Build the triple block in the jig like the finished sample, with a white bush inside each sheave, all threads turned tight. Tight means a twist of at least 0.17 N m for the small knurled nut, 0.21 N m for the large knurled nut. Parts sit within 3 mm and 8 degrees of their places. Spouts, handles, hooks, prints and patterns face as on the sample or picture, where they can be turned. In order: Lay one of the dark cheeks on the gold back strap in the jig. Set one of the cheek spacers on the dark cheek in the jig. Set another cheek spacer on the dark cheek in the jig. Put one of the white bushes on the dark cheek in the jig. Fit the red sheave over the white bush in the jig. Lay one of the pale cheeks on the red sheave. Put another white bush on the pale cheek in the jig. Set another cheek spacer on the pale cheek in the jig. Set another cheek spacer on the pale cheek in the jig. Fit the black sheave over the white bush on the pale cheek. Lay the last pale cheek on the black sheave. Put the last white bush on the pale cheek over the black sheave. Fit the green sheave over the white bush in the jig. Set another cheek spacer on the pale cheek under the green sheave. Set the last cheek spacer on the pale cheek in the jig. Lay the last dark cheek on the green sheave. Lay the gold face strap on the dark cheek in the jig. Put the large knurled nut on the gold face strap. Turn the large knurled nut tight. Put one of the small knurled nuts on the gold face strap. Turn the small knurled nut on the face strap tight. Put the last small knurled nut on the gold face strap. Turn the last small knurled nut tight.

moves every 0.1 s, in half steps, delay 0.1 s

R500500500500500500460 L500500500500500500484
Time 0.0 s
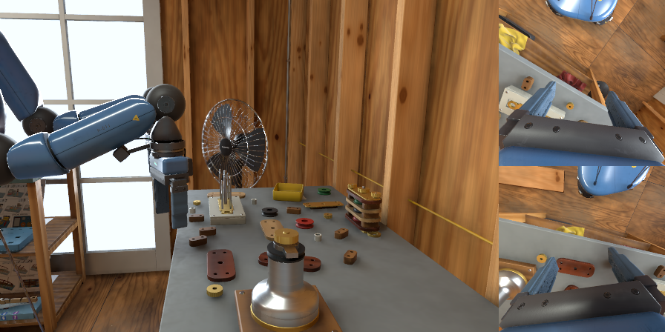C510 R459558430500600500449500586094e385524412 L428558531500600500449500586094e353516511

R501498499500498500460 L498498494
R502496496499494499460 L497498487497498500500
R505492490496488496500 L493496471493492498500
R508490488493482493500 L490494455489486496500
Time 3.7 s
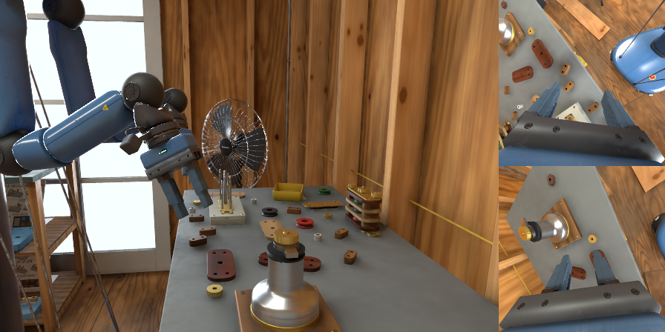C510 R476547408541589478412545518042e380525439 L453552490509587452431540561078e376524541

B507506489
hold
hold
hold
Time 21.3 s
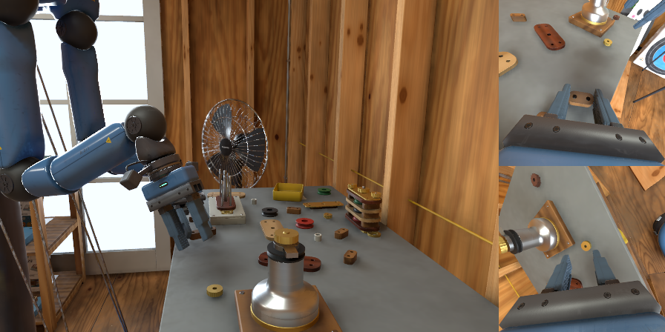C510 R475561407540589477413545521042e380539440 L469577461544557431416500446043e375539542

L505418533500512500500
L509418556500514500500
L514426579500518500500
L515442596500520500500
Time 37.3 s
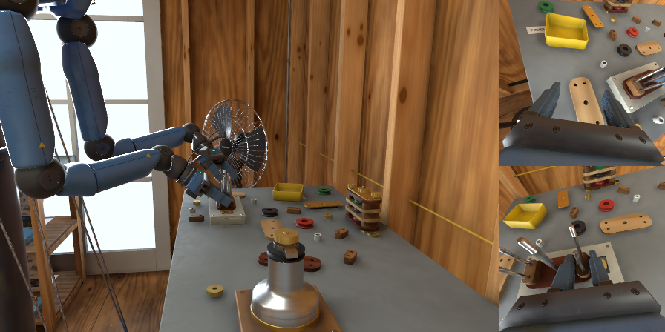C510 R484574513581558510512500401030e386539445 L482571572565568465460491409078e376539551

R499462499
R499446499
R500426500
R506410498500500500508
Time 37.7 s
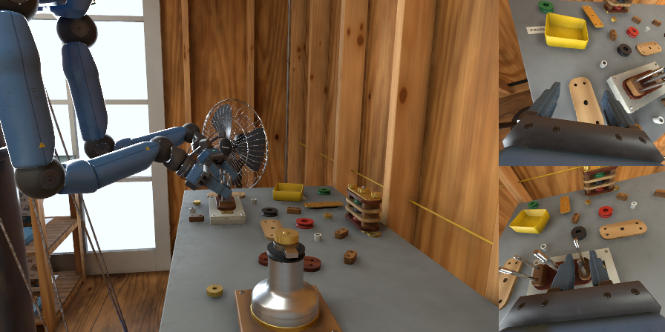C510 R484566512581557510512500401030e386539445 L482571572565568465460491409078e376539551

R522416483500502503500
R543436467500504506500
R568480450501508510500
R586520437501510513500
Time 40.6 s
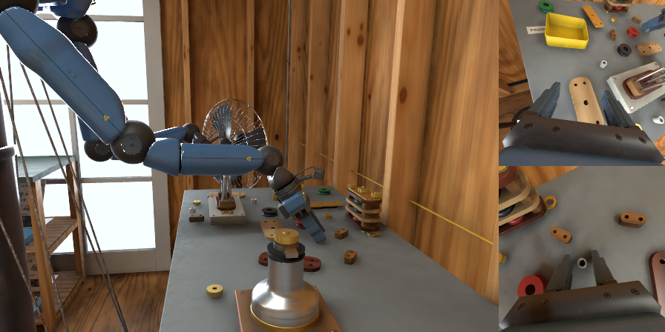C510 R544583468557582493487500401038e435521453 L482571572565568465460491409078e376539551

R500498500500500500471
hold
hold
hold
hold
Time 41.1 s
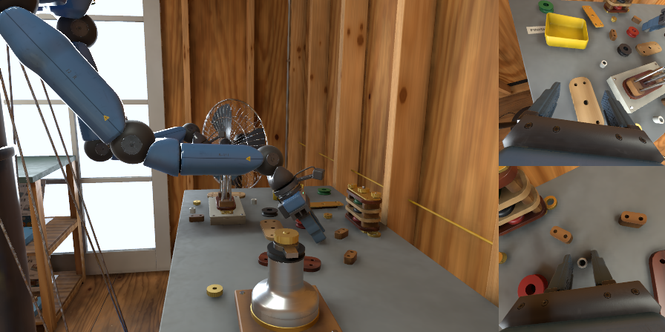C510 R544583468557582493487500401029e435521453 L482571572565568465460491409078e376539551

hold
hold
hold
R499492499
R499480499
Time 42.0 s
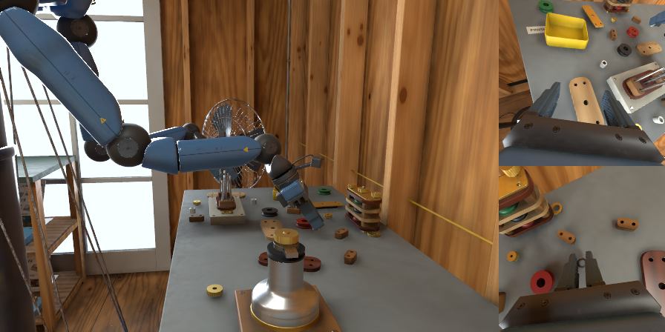C510 R542574470557582493488500401017e432523453 L482571572565568465460491409078e376539551

R436442551500492500500
R422450563499492501500
R414458568499492501500
R411466571500490500500
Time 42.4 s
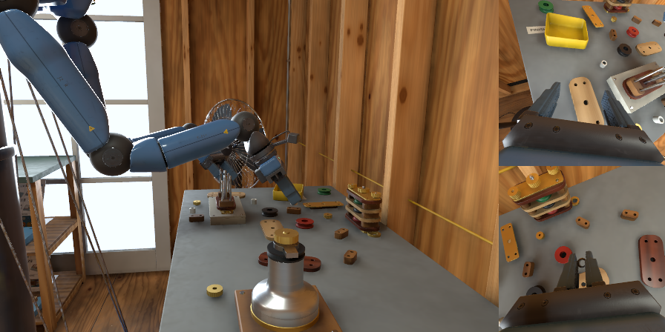C510 R528562482557582496494500400017e422528455 L482571572565568465460491409078e376539551

R411470571500488500500
R412468573501488501500
R411468574501490501500
R409470572500490500500
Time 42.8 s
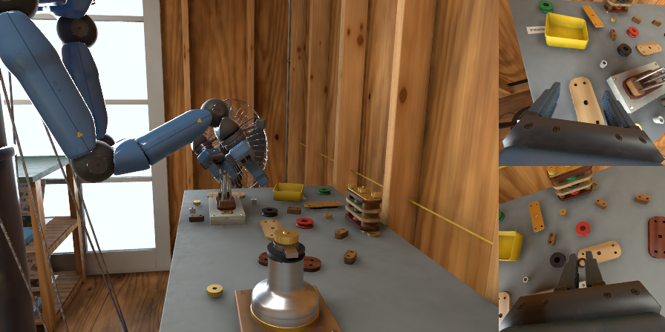C510 R508555497558582502502500400017e411533457 L482571572565568465460491409078e376539551

R412470573500490500500
R414470571499490501500
R420474566499492501500
R427482559501494501500
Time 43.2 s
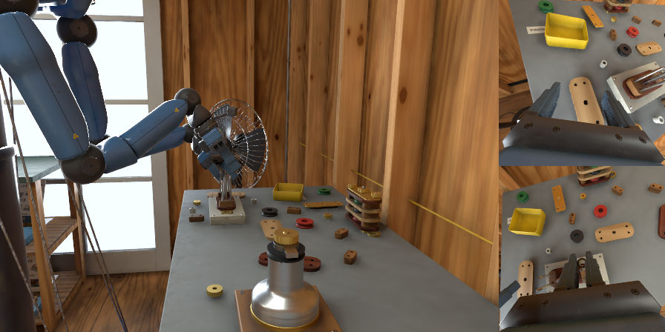C510 R486547515557582505510499401017e402535460 L482571572565568465460491409078e376539551

R442494549501496501500
R455502537
R472508522500498500500
R485512510
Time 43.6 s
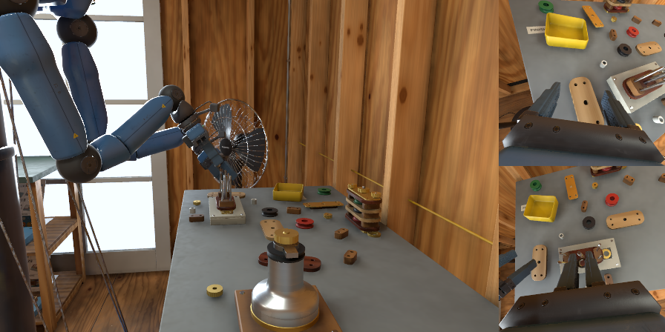C510 R476547523557582507512500401017e399535462 L482571572565568465460491409078e376539551

hold
hold
hold
R507500502
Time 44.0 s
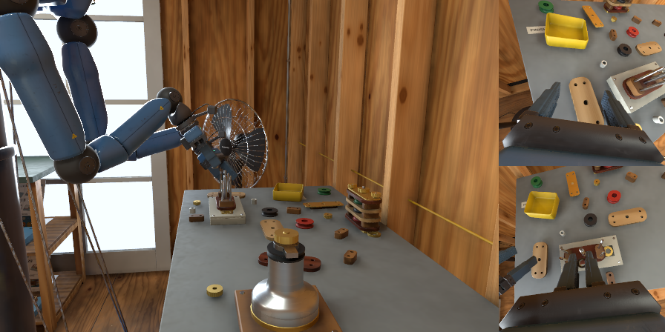C510 R475548523557582507512500401017e398535462 L482571572565568465460491409078e376539551

R515500502
R528502505
R534504505
R527510503
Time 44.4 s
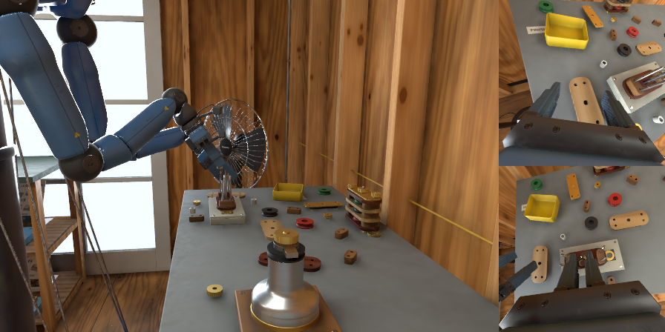C510 R481549524557582507512500401017e401534464 L482571572565568465460491409078e376539551

R515514502
R506518500
R500518500
R497518500
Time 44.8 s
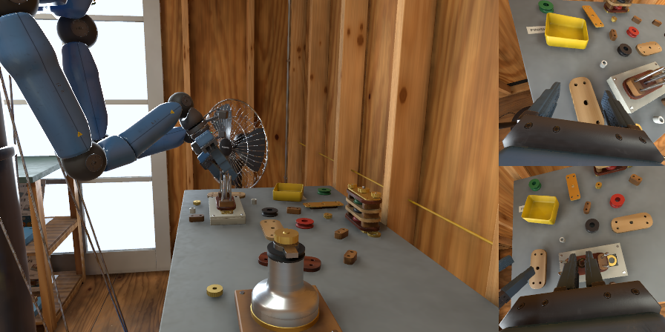C510 R483553525557582507512500401017e402534463 L482571572565568465460491409078e376539551

R499518501
R500520500
R500522500
R500530500
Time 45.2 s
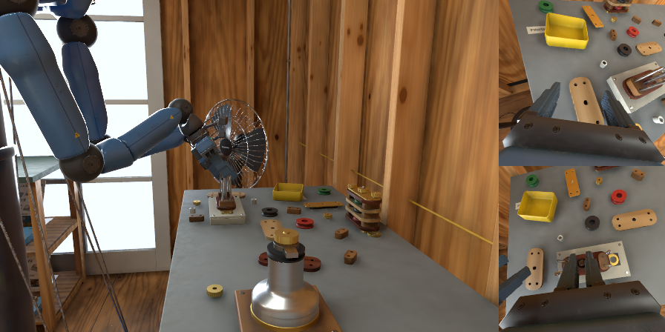C510 R483557525557582507512500401017e401534462 L482571572565568465460491409078e376539551

R500540500
R500548500
R499554499
R499550499
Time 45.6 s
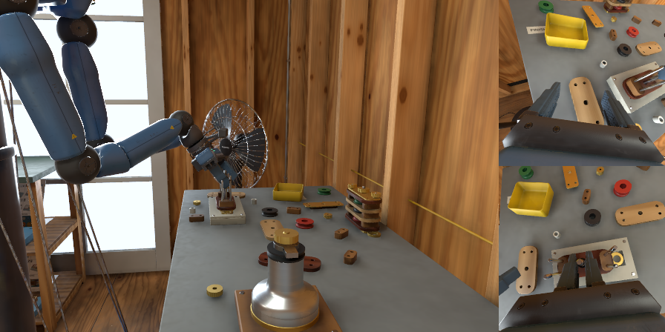C510 R483566525557582507512500401017e399535461 L482571572565568465460491409078e376539551

R500540500
R500528500
R499516499
hold
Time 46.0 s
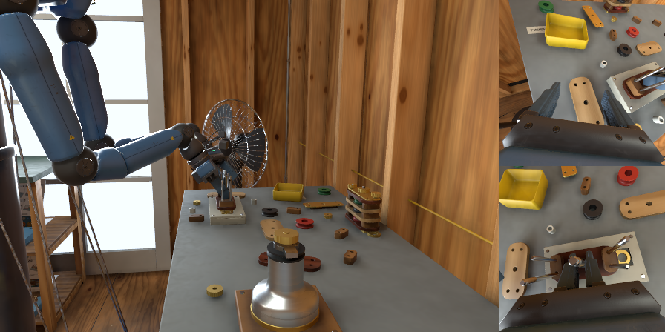C510 R483574525557582507512500401017e398535459 L482571572565568465460491409078e376539551

R500502500
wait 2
R500500500500500500510
R500500500500500500509
hold
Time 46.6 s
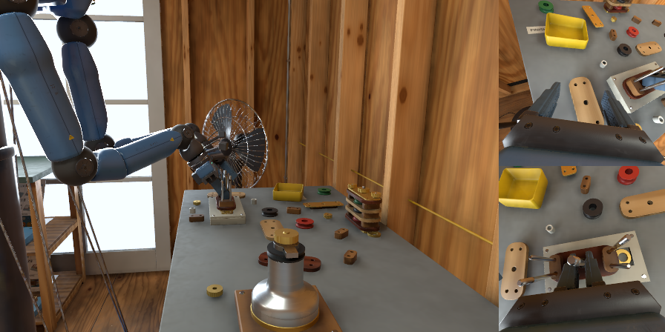C510 R483575525557582507512500401017e398536459 L482571572565568465460491409078e376539551

hold
hold
hold
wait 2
R500490500
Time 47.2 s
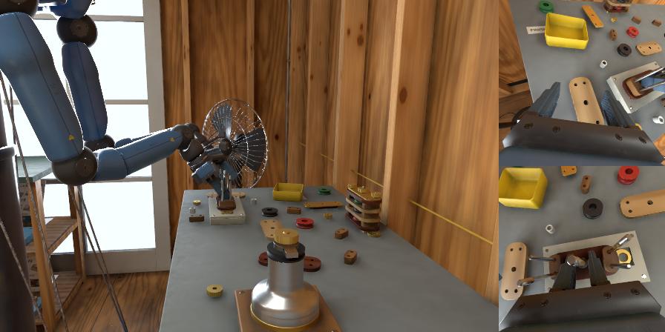C510 R483575525557582507512500401026e398536459 L482571572565568465460491409078e376539551

R500478500
R500460500
R500442500
R500420500
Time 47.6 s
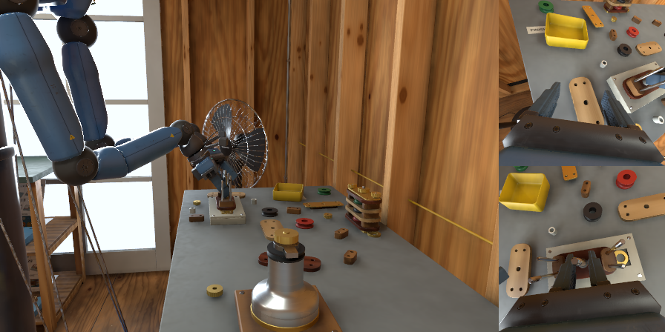C510 R483570525557582507512500401026e399535460 L482571572565568465460491409078e376539551

R503408497500500500540
R529420485500502500540
R559448470499506501540
R583492455499510501540
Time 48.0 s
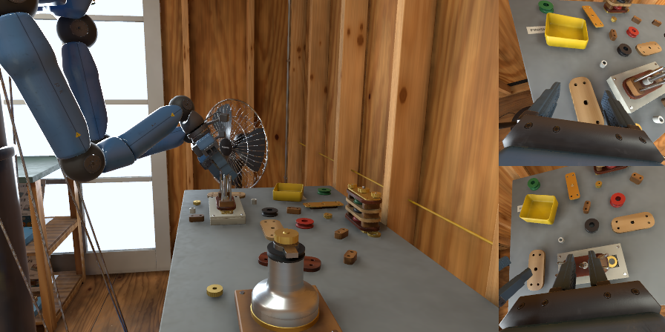C510 R485552523557582507512500401026e403534463 L482571572565568465460491409078e376539551

R598530448500512500532
R603548444500514500500
R600554444500516500500
R598554445501516499500
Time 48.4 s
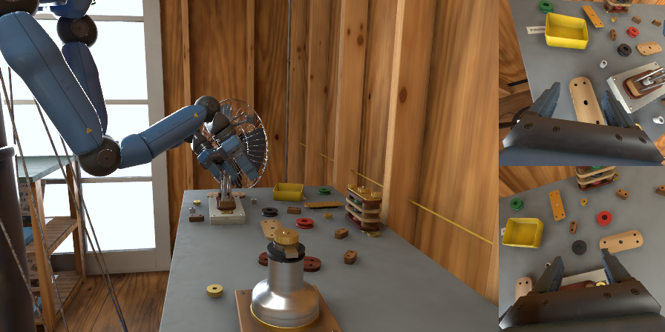C510 R509557511557582501502500400071e415529464 L482571572565568465460491409078e376539551

R597554446500516497500
R592550450499514499500
R583546455500512500500
R569538463501508499500
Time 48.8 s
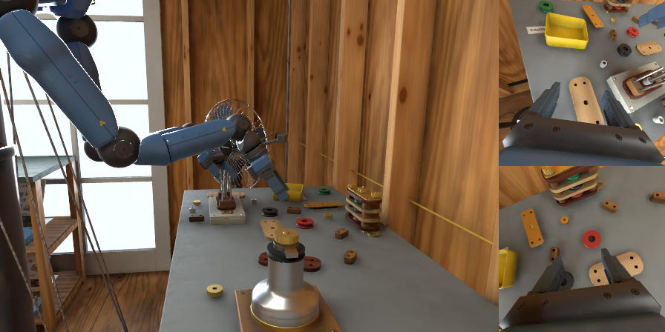C510 R527567501557582495491500400071e425525464 L482571572565568465460492409078e376539551

R551528471500504497500
R534518481
R519512488500502500500
R507504496
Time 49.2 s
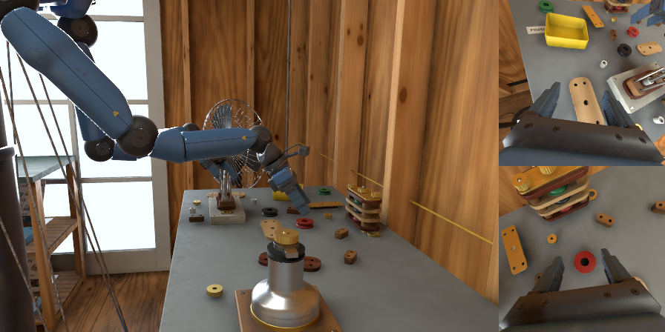C510 R540574494557582492487500401071e434519464 L482571572565568465460491409078e376539551

hold
R500500500
hold
R500500500
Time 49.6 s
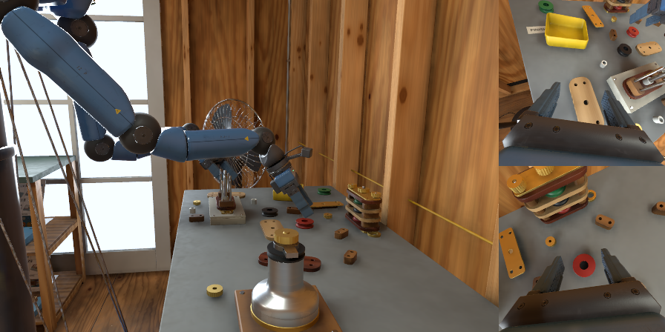C510 R541575493556582492487500401071e435518464 L482571572565568465460491409078e376539551

R499506501
R496516501
R496528501
R497538500
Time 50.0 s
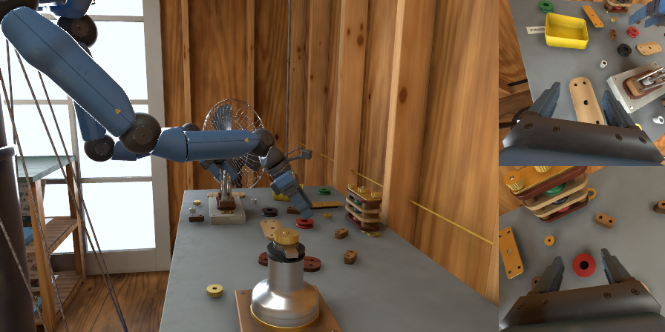C510 R540576493557582492486500401071e435518465 L482571572565568465460491409078e376539551

R499532501
R499520501
R500508500
hold
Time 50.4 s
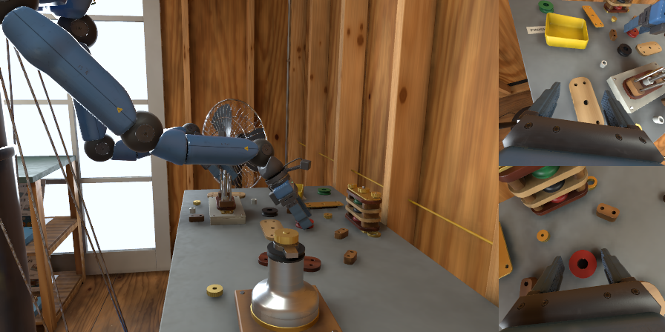C510 R540583494557582492487500401071e436517465 L482571572565568465460491409078e376539551

hold
R500500500500500500465
hold
hold
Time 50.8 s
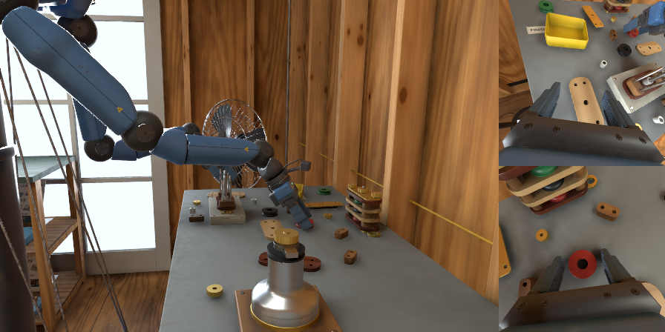C510 R540584493557582492486500401071e436516465 L482571572565568465460491409078e376539551

hold
hold
hold
hold
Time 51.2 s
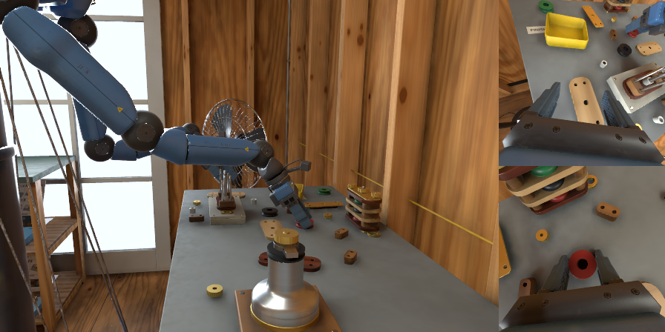C510 R540584493557582492487500401049e437516465 L482571572565568465460491409078e376539551

hold
R499490499
R497478500
R494464502500498500500
R488448508500496500500
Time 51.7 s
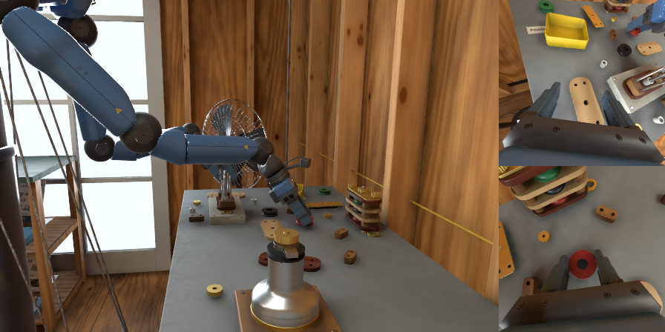C510 R540580493557582492487500401049e436517465 L482571572565568465460491409078e376539551

R469436517500494500500
R449430527500492500500
R427434538500490500500
R411440547500488500500
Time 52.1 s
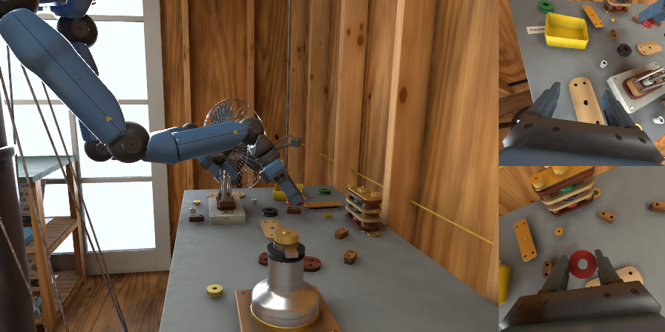C510 R529565499557582496493500400049e425525463 L482571572565568465460491409078e376539551

R403448551500486500500
R399454552500486500500
R399458552499486501500
R400460553499486501500
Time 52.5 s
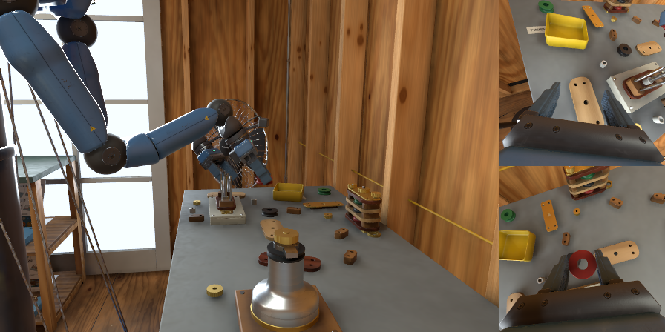C510 R509555509558582502503500400049e415530463 L482571572565568465460491409078e376539551

R406464551500488500500
R415470546500492500500
R430482535500494500500
R447494528
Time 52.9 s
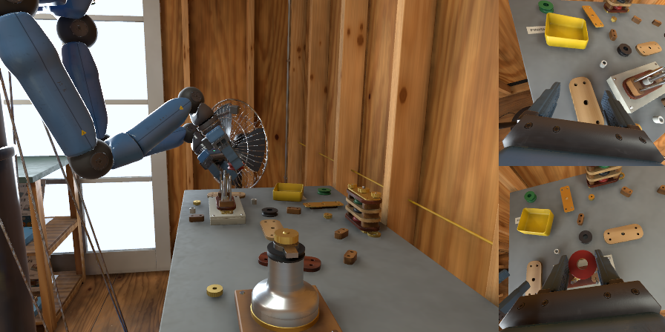C510 R490547520558582506511500401049e406533464 L482571572565568465460491409078e376539551

R466506519500498503500
R482510510
R493508504500498500500
hold
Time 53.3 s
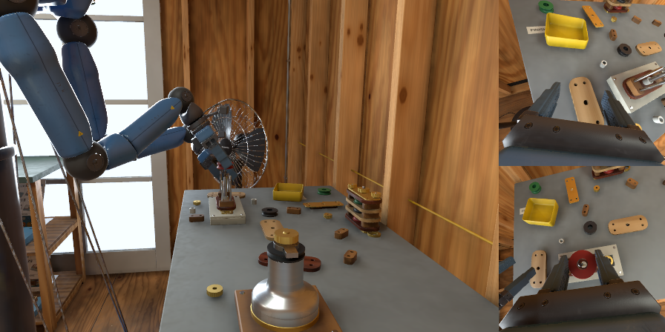C510 R483548523557582507512500401049e403533464 L482571572565568465460491409078e376539551

hold
hold
R501500501500500503500
R503500503500500506500
R504502504499500508500
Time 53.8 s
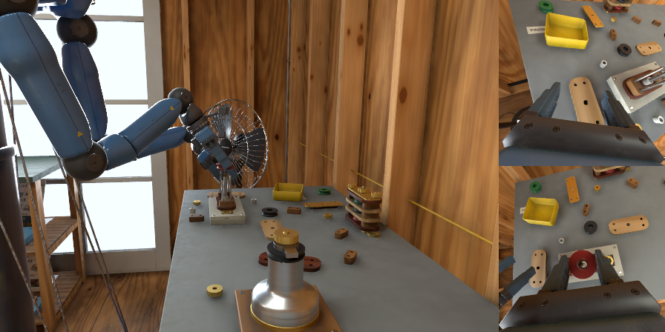C510 R483549523556582507513500401049e403533464 L482571572565568465460491409078e376539551

R504506507499500511500
R502518506499500511500
R501530504499500508500
R501542501
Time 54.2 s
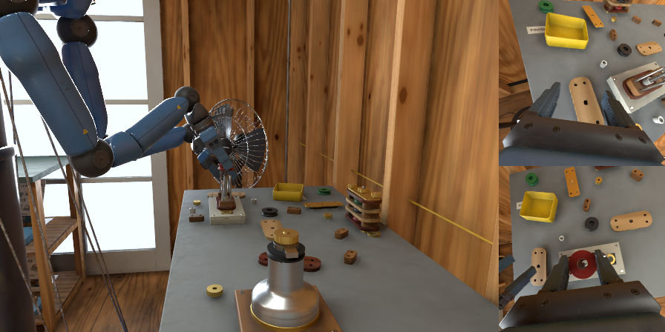C510 R484551524550586507513500401049e406532466 L482571572565568465460491409078e376539551

R500550500
R499554499500500500500
R497552500
R499542499
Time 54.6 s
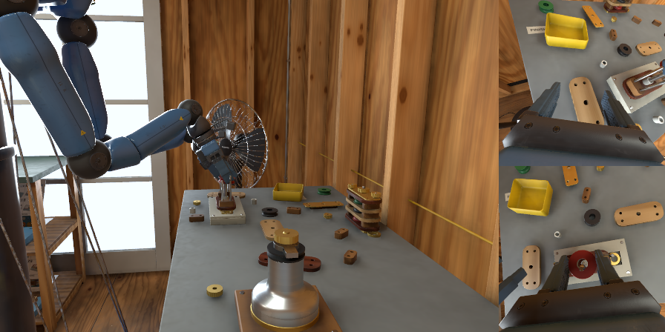C510 R484561525548587506513500401049e404533464 L482571572565568465460491409078e376539551

R500532500
R500522500
R500514500
R500506500
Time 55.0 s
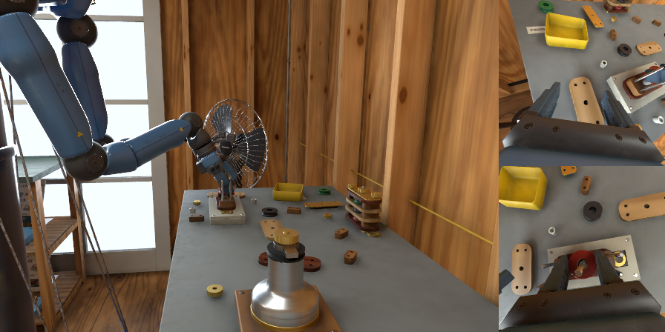C510 R484569525548587506513500401049e403534463 L482571572565568465460491409078e376539551

hold
hold
R499500499
R497504500
R497506500
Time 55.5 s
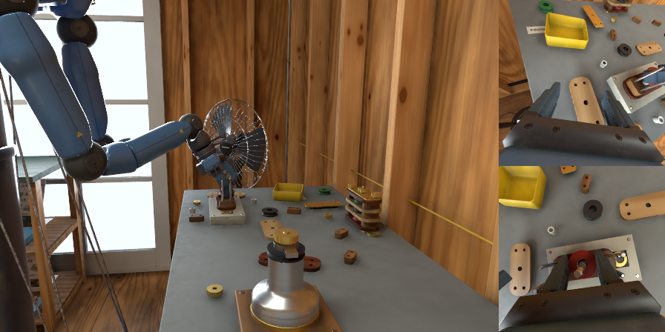C510 R484570525548587506513500401049e403534463 L482571572565568465460491409078e376539551

R497506500
R494504500
R496504498500500497500
R500504500500500494500
